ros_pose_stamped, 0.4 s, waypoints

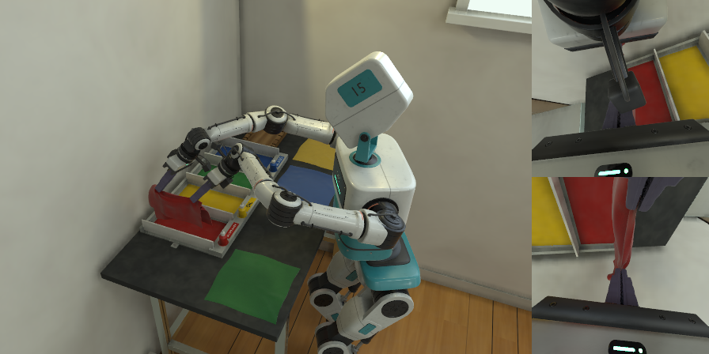R 766 -122 1017, 60 -1 -80, 41 86 29, 2. L 636 -58 1016, 67 -5 -74, -40 -86 -30, 2. Base. Camera 454 1217 2058, -4 -80 -60, -100 4 1
right_pose: {position: {x: 0.7664, y: -0.1220, z: 1.0169}, orientation: {x: 0.249, y: 0.916, z: 0.077, w: 0.306}}
right_gripper: {position: 0.0019}
left_pose: {position: {x: 0.6362, y: -0.0578, z: 1.0164}, orientation: {x: -0.900, y: 0.250, z: -0.350, w: 0.072}}
left_gripper: {position: 0.0023}
base: {forward: 0.0000, left: 0.0000, turn_left: 0.000}

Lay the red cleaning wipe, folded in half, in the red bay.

right_pose: {position: {x: 0.7693, y: -0.1180, z: 0.9869}, orientation: {x: 0.251, y: 0.914, z: 0.082, w: 0.307}}
right_gripper: {position: 0.0028}
left_pose: {position: {x: 0.6379, y: -0.0540, z: 0.9860}, orientation: {x: -0.899, y: 0.249, z: -0.351, w: 0.077}}
left_gripper: {position: 0.0000}
